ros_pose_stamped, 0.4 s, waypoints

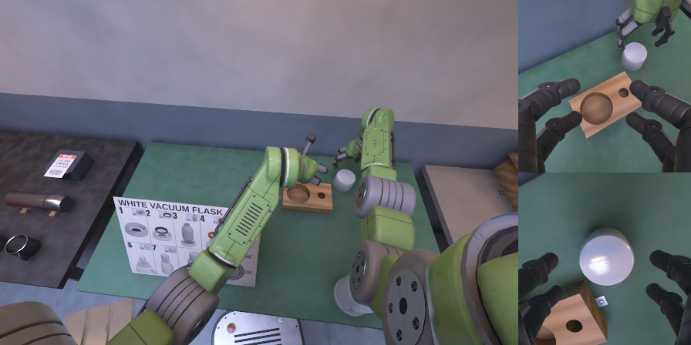R 585 -439 112, 5 -2 -100, -59 -81 -1, 85, tips 19 -51 146, 18 51 147, -18 51 147, -18 -51 147. L 490 -210 289, 48 -48 -73, -70 -71 0, 46, tips 18 31 147, 18 -31 147, -18 -31 147, -18 31 147. Base. Camera 106 -12 846, 56 -8 -82, -14 -99 0
right_pose: {position: {x: 0.5850, y: -0.4385, z: 0.1117}, orientation: {x: 0.951, y: -0.308, z: 0.025, w: 0.001}}
right_gripper: {position: 0.0855}
right_thumb: {thumb_x: 0.0186, thumb_y: -0.0508, thumb_z: 0.1464}
right_index: {index_x: 0.0184, index_y: 0.0507, index_z: 0.1467}
right_middle: {middle_x: -0.0184, middle_y: 0.0508, middle_z: 0.1467}
right_ring: {ring_x: -0.0184, ring_y: -0.0506, ring_z: 0.1466}
left_pose: {position: {x: 0.4905, y: -0.2097, z: 0.2888}, orientation: {x: 0.861, y: -0.353, z: 0.338, w: 0.139}}
left_gripper: {position: 0.0460}
left_thumb: {thumb_x: 0.0183, thumb_y: 0.0309, thumb_z: 0.1467}
left_index: {index_x: 0.0184, index_y: -0.0311, index_z: 0.1468}
left_middle: {middle_x: -0.0184, middle_y: -0.0308, middle_z: 0.1467}
left_ring: {ring_x: -0.0184, ring_y: 0.0308, ring_z: 0.1471}
base: {forward: 0.0000, left: 0.0000, turn_left: 0.000}

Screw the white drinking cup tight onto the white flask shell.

right_pose: {position: {x: 0.5809, y: -0.4381, z: 0.0984}, orientation: {x: 0.949, y: -0.314, z: -0.001, w: -0.001}}
right_gripper: {position: 0.0859}
right_thumb: {thumb_x: 0.0186, thumb_y: -0.0505, thumb_z: 0.1467}
right_index: {index_x: 0.0184, index_y: 0.0511, index_z: 0.1466}
right_middle: {middle_x: -0.0184, middle_y: 0.0511, middle_z: 0.1470}
right_ring: {ring_x: -0.0184, ring_y: -0.0509, ring_z: 0.1469}
left_pose: {position: {x: 0.4898, y: -0.2095, z: 0.2891}, orientation: {x: 0.861, y: -0.353, z: 0.338, w: 0.140}}
left_gripper: {position: 0.0454}
left_thumb: {thumb_x: 0.0183, thumb_y: 0.0307, thumb_z: 0.1467}
left_index: {index_x: 0.0184, index_y: -0.0306, index_z: 0.1468}
left_middle: {middle_x: -0.0184, middle_y: -0.0309, middle_z: 0.1469}
left_ring: {ring_x: -0.0184, ring_y: 0.0305, ring_z: 0.1471}
base: {forward: 0.0001, left: 0.0000, turn_left: 0.000}
